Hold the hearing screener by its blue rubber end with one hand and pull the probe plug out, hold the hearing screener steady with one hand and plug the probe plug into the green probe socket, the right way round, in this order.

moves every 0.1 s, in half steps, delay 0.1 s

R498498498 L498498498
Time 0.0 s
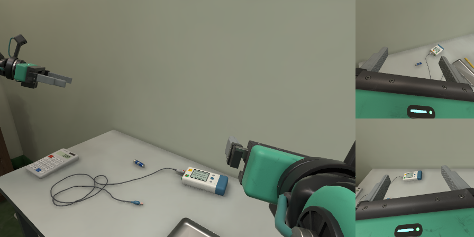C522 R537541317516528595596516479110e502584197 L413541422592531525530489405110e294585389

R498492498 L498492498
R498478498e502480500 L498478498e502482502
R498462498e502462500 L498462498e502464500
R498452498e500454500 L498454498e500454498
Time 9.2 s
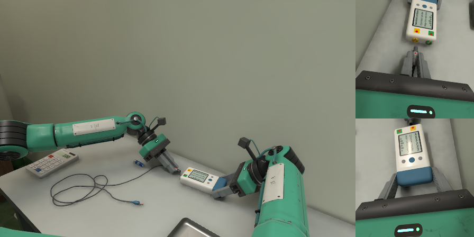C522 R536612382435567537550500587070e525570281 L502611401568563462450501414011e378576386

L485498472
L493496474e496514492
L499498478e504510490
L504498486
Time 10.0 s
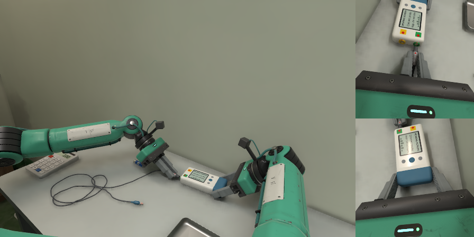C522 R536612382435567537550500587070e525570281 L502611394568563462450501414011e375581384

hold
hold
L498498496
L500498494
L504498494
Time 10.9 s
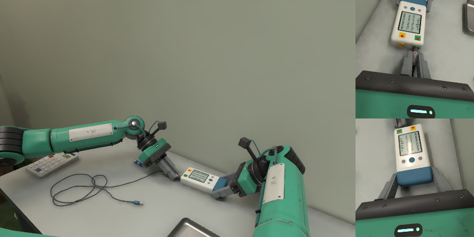C522 R536612382435567537550500587070e525570281 L504611393568563462450501414011e377580383

R484498507 L522498485
R482498509 L519498483
L516498487500500498500
R484498507 L508498490
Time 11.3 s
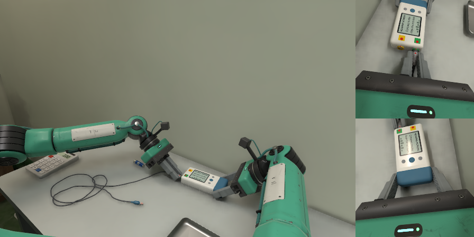C522 R536612382436567537550501586070e525570281 L506611392567564462450501414011e379579383

R486498504 L500498494
R488498502 L494498496
R492498500 L488498500
L490498502
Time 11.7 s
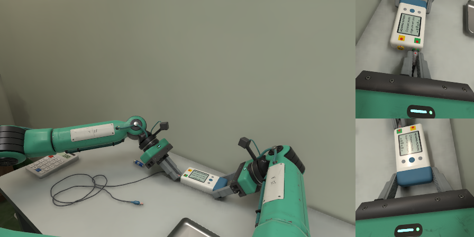C522 R536612382435567537550500587070e525570281 L505611392567563462450501414011e378579383

hold
R500498498
L494498500
hold
R500498498500500500524 L494498500500500500520
hold
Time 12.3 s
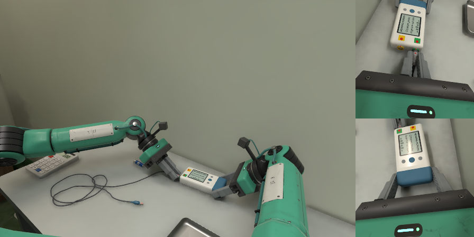C522 R535612382435567537550501587070e525570281 L505611392568563462450501414011e378580383

hold
L496498500
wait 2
R498494498 L496494500
R504478496 L490478504
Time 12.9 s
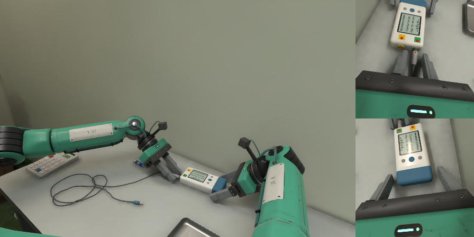C522 R536612382435567537550501587094e525570281 L504611393568563462450501414031e377580383

R512456490 L480458509
R519434481 L470436511
R525420475 L462422511
R523414473 L456416511e471486527
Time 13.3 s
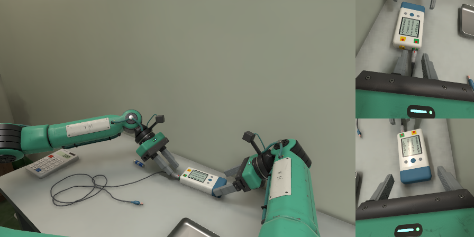C522 R538605380435567537550501587094e527567279 L501604394568563462450501413031e374579387

R521416469 L454420512e471488525
R515428471 L460432507500502500500
R509446476 L468448503
R502470486 L480472501
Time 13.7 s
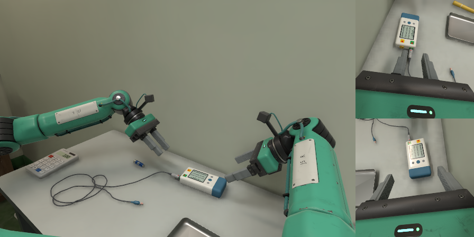C522 R543588374435567537550500587094e531561274 L493588397568563462450502413031e367576392

hold
hold
hold
L498496498
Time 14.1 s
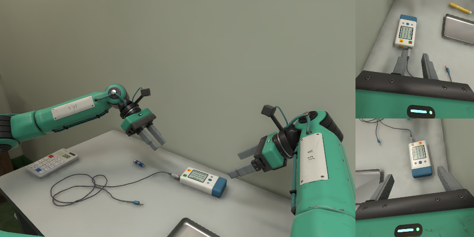C522 R544585373435567537550501587094e532560273 L490585397567563462450501414031e365575394

hold
hold
hold
hold
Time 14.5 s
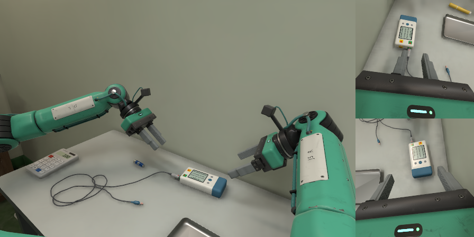C522 R544585373435567537550501587094e532560273 L491585397567563462449501414031e365575394

hold
hold
hold
hold
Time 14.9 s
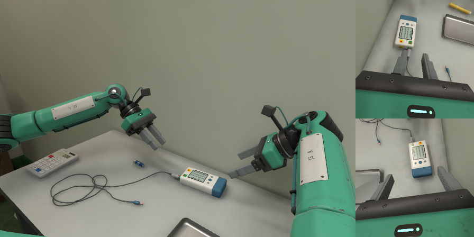C522 R544585373435567537550501587094e532560273 L491585397567563462449501414031e365575394

hold
hold
hold
hold
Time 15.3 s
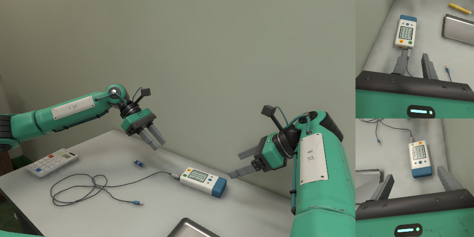C522 R544585373435567537550501587094e532560273 L491585397567563462449501414031e365575394

done
